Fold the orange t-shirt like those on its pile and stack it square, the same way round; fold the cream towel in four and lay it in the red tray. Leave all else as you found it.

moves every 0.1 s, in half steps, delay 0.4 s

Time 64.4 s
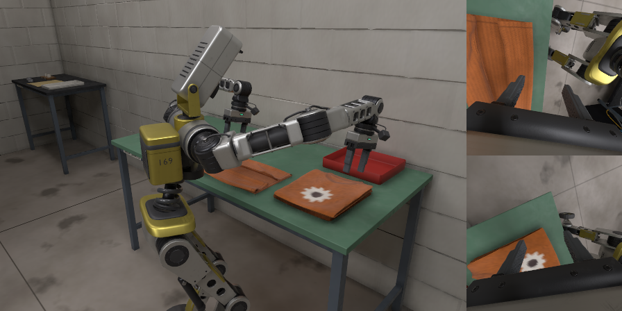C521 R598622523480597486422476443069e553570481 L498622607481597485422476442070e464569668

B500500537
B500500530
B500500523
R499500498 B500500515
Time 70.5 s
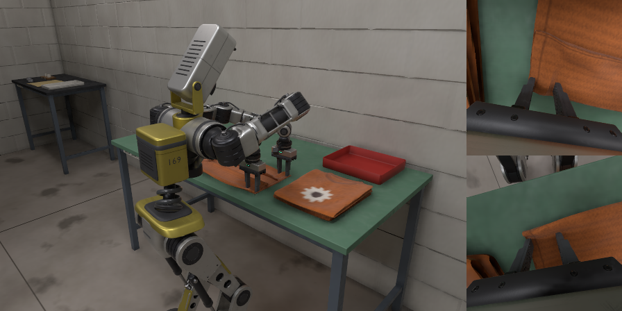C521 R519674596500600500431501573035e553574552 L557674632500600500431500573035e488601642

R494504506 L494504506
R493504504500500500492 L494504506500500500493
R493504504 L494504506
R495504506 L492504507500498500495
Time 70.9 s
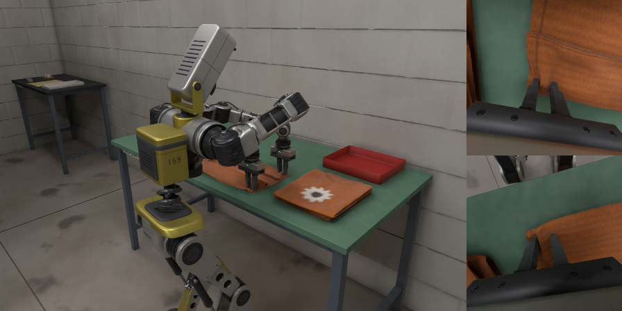C521 R518674597500600500431500573016e553574552 L556674633500600500431500573015e487601644

R494504506 L492504507
R494504506 L494504506501500502500
L495504506
hold
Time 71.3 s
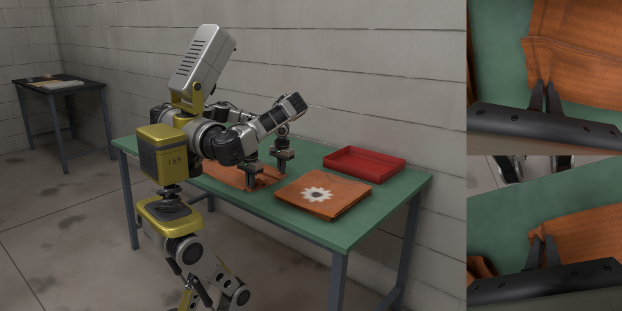C521 R517674598500600500431500573008e552574554 L555674634501600500431500573003e486601645

hold
hold
R503482497 L501480497
R506458494 L506456494
R510444491 L510442491
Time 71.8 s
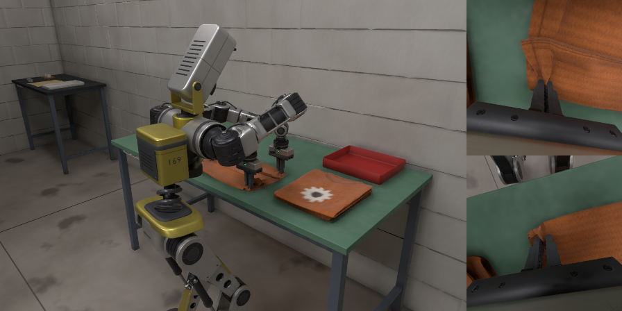C521 R516674599500600500431500573008e551575554 L554674635500600500431500572003e485601646

R511442488 L509444489497500499500
R513444488 L513446488494500495500
R514448485e504482480 L516448484491500492500e497472505
R515448483e509470463 L517448482488500489500
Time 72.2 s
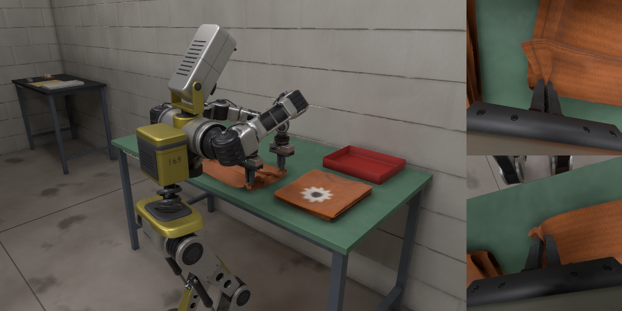C521 R517668598500600500431500573008e552572552 L555668635500600500431500572003e485599646

R519450479e508468458 L519448481488500487500
R521450479e507472456 L519450479488500489500
R521450479 L520450477488500489500
R522450478 L522450478488500489500
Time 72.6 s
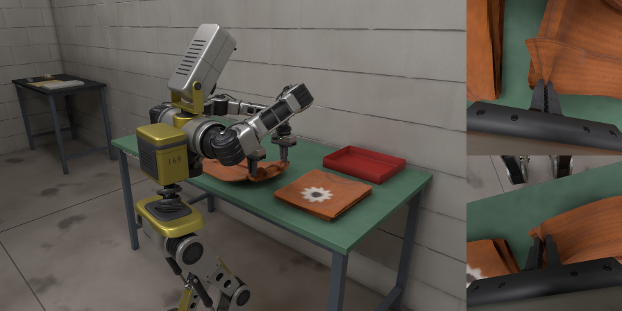C521 R520656595500600500431500573008e554565545 L558656632504600496431506572003e485593646

R524452476 L522450478488500487500
R524454476 L524454476488500487500
R524454476 L524454476488500487500
R524454476 L524454476488500489500e504482492
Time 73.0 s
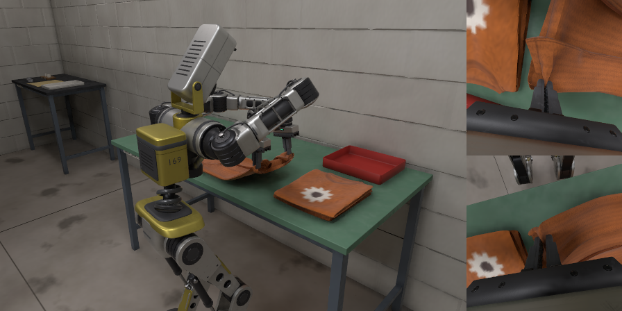C521 R524645591500600500431500573008e556559536 L562645627512598487432518571003e484590647

R523456474 L524456476488500489500
R525456473 L525456473488500489500
R526456475 L525456473488500489500
R525458473e501488458 L525458473490500488500
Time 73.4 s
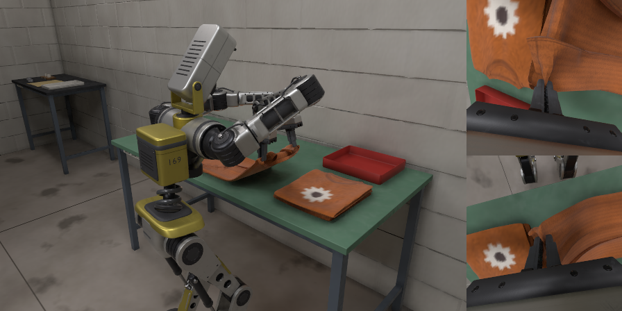C521 R529635586500600500431500573008e557555525 L567635622521595478434530569003e485587647

R527460473e499488456 L527458473490500488500
R528460470 L529458472488500489500
R528460470 L528460470488500489500
R529458472 L530460469488500489500
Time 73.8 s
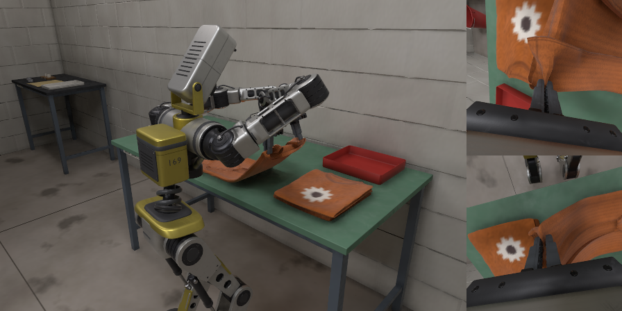C521 R534626580500600500431500573008e558553515 L572626616528591470437541566003e486585644

R528460470 L530460469488500489500
R530462469 L530460469488500489500
R532462469 L530460468490500488500
R531462467 L531462467490498488500
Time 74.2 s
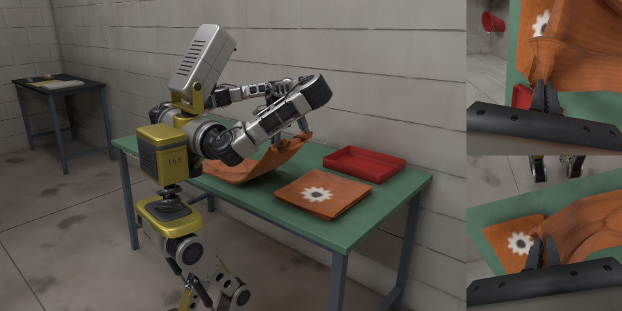C521 R540617574500600500431500573008e558552505 L578617610535586463441551563003e488583641

R530466469 L532466469490498488500
R519478481 L519480481494500494500
L506494494
R500500500
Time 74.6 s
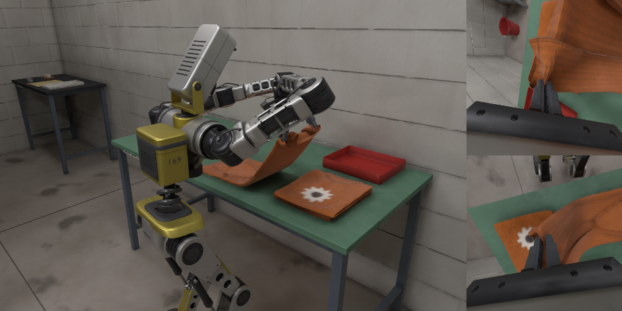C521 R547608567500600500431500573008e557552496 L585608603541580457445560558003e492581636

hold
hold
hold
hold
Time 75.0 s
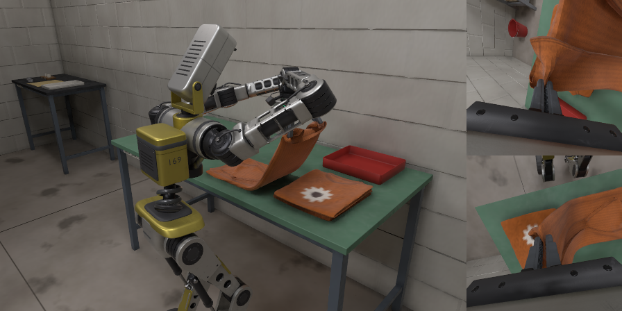C521 R550604564500600500431500573008e557553492 L588605600544577454447564556003e494581632

hold
hold
hold
hold
